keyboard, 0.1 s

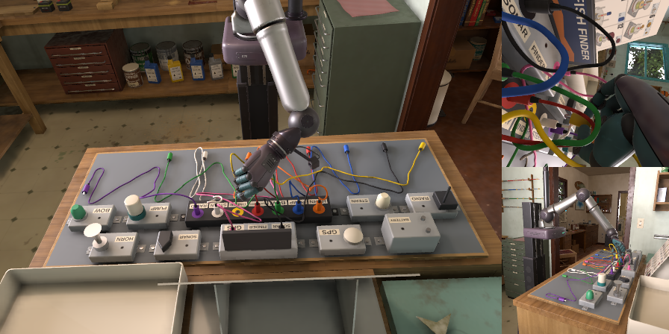R -80 681 652, -78 62 12, -20 -6 -98, 2, tips 18 34 106, 18 58 108, 6 45 63, -10 42 56, -22 42 51. Base. Camera 1708, -4 68 73, 100 6 0

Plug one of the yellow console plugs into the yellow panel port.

> a1 f9 x2
